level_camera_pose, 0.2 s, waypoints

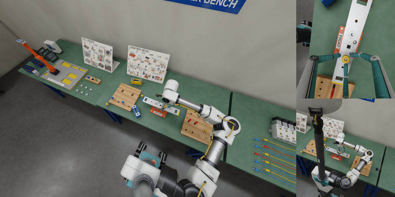R 144 859 379, 1 100 0, 62 0 78, 38, tips 0 -25 199, 22 12 199, -22 13 199. Base. Camera 973, 0 88 47, 100 0 0
R536715345501600500562500578038t500500500i500500500m500500500 B500500500

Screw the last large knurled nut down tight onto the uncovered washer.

R536713345501600500562500578038i500499500
